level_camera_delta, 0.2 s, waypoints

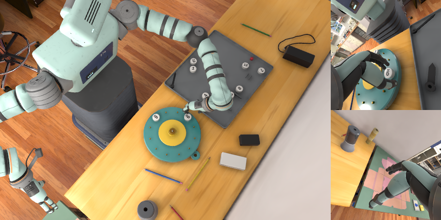R -387 936 83, 1 100 0, 54 -1 -84, 81, tips 13 -10 103, 18 89 104, 3 90 105. L 137 1125 469, 1 100 1, 100 -1 -7, 42, tips 13 -12 104, 20 -66 105, 5 -67 105. Base. Camera 1198, 1 92 39, 100 -1 0

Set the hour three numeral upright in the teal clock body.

R500500500500499500500 L532501518499458500499t500500499i500501500m500500500 B500500500
